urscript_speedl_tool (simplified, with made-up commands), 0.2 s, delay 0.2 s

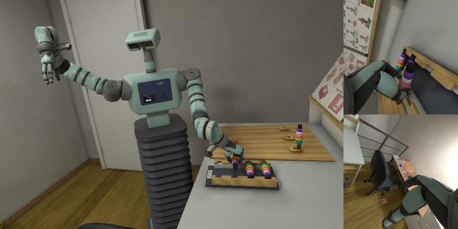R -485 52 863, 0 100 0, 19 0 -98, 81, tips 13 -10 103, 18 89 104, 3 90 105. L 210 477 804, 10 91 40, -97 -1 26, 13, tips 13 -21 104, 13 -56 105, 5 -37 53. Base. Camera 565, -4 29 96, 99 13 0

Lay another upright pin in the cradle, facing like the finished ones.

right: speedl(in_tool([0.002, 0.000, -0.001, 0.00, 0.00, 0.00]), a=5)
right: rq_move(0)
right: set_thumb([0.000, 0.000, 0.000])
right: set_index([0.000, 0.000, 0.000])
right: set_middle([0.000, 0.000, 0.000])
left: speedl(in_tool([0.001, 0.000, 0.003, -0.01, -0.02, -0.01]), a=5)
left: rq_move(255)
left: set_thumb([0.000, 0.000, 0.000])
left: set_index([0.000, 0.000, 0.000])
left: set_middle([0.000, 0.000, 0.000])
set_base([0.000, 0.000, 0.00])
